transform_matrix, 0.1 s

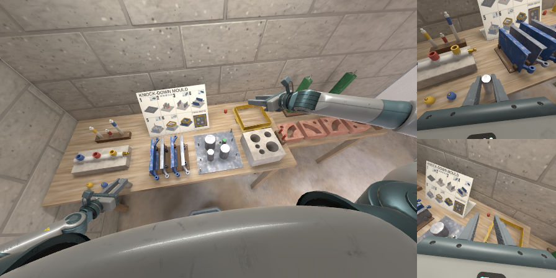R 641 -331 1118, 74 35 -58, 42 -91 0, 43. L 393 405 888, 76 -16 -63, -21 -98 0, 29. Base. Head -9 57. Camera 122 -10 1617, 53 -8 -84, -15 -99 0
right matrix: 0.522 0.423 0.741 0.641 0.242 -0.906 0.346 -0.331 0.818 -0.001 -0.575 1.118; gripper: 0.043
left matrix: 0.618 -0.208 0.758 0.393 -0.129 -0.978 -0.163 0.405 0.775 0.003 -0.632 0.888; gripper: 0.029
base: 0.000 0.000 0.000
head: -0.152 0.998

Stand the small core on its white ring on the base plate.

right matrix: 0.522 0.423 0.741 0.641 0.241 -0.906 0.347 -0.331 0.818 -0.002 -0.575 1.118
left matrix: 0.618 -0.209 0.758 0.393 -0.129 -0.978 -0.164 0.405 0.776 0.003 -0.631 0.888; gripper: 0.019
head: -0.150 0.997
